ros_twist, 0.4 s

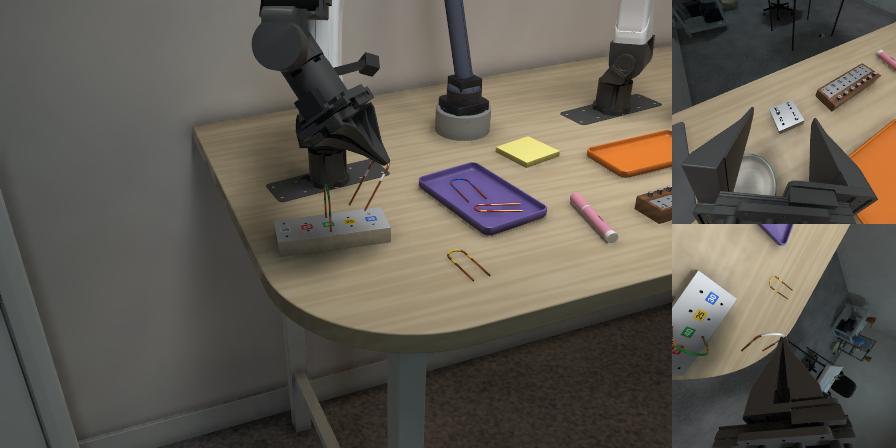R 295 -324 147, 56 31 -76, 52 58 62, 1. L 382 312 82, 72 -50 -48, -65 -74 -20, 75. Camera 1067 -732 571, -79 34 -51, 42 91 -4

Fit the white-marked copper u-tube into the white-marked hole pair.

right_twist: {linear: {x: -0.133, y: -0.220, z: -0.024}, angular: {x: 1.02, y: 0.22, z: -0.63}}
right_gripper: {position: 0.000}
left_twist: {linear: {x: 0.000, y: 0.000, z: 0.000}, angular: {x: 0.00, y: 0.00, z: 0.00}}
left_gripper: {position: 0.075}
